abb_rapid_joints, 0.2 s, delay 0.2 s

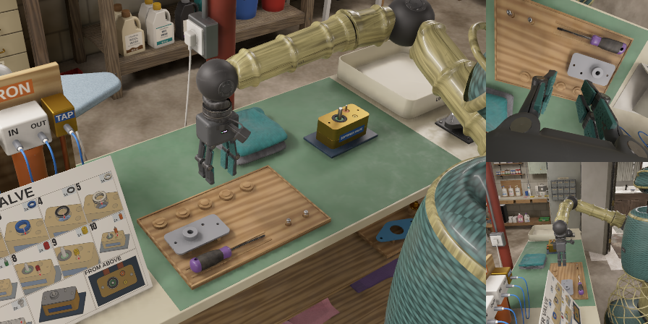R joints 112 17 80 101 110 83 -95, 658 125 169, 0 0 -100, 7 100 0, 47. Torso joints 521. Base. Camera -243 816 1043, 61 -52 -60, -63 -77 3
MoveAbsJ [111.6,17.0,79.5,100.6,109.8,82.9,-95.4], vmax, fine, tool0;
g_MoveTo 47.0;
Set_torso [520.6];
Set_base [0.0,0.0,0.0];

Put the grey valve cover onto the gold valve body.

MoveAbsJ [109.1,8.0,78.5,96.4,108.2,79.8,-90.7], vmax, fine, tool0;
